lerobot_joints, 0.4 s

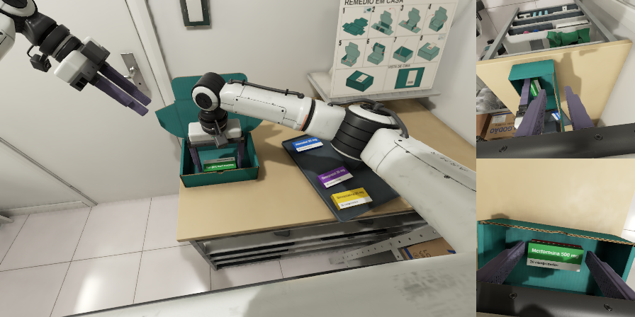R joints 73 8 -79 75 71 -94 65, 489 1 882, 0 0 -100, 0 100 0, 117. L joints 81 33 -58 55 99 -96 -67, 598 189 1051, -1 -55 -84, 100 0 -1, 36. Torso joints 390. Base. Head -8 52. Camera 145 -10 1352, 61 -9 -79, -14 -99 0
{"right_j1.pos": 72.7, "right_j2.pos": 7.8, "right_j3.pos": -78.6, "right_j4.pos": 75.4, "right_j5.pos": 71.3, "right_j6.pos": -94.1, "right_j7.pos": 65.1, "right_grip.pos": 91, "left_j1.pos": 81.3, "left_j2.pos": 32.8, "left_j3.pos": -57.8, "left_j4.pos": 55.0, "left_j5.pos": 99.3, "left_j6.pos": -96.5, "left_j7.pos": -66.6, "left_grip.pos": 28, "t1.pos": 390.4, "forward.pos": 0.0, "left.pos": 0.0, "turn_left.pos": 0.0, "pan.pos": -8.0, "tilt.pos": 52.1}

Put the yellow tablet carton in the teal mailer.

{"right_j1.pos": 76.8, "right_j2.pos": 15.2, "right_j3.pos": -73.7, "right_j4.pos": 83.5, "right_j5.pos": 75.8, "right_j6.pos": -100.9, "right_j7.pos": 63.5, "right_grip.pos": 91, "left_j1.pos": 81.3, "left_j2.pos": 32.8, "left_j3.pos": -57.8, "left_j4.pos": 55.0, "left_j5.pos": 99.3, "left_j6.pos": -96.5, "left_j7.pos": -66.6, "left_grip.pos": 28, "t1.pos": 390.4, "forward.pos": 0.0, "left.pos": 0.0, "turn_left.pos": 0.0, "pan.pos": -8.1, "tilt.pos": 52.0}
